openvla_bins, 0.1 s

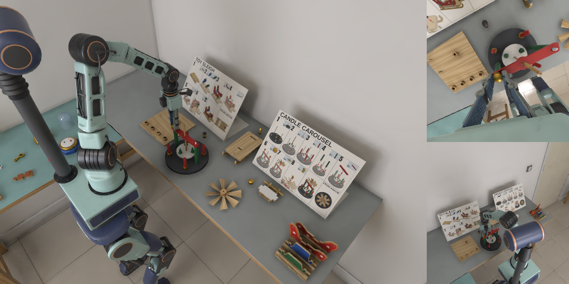R -184 -87 1406, -1 69 73, 53 62 -58, 24. Base. Camera 1148, 0 -69 -73

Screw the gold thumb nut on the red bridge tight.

128 129 129 128 126 126 27 128 128 128
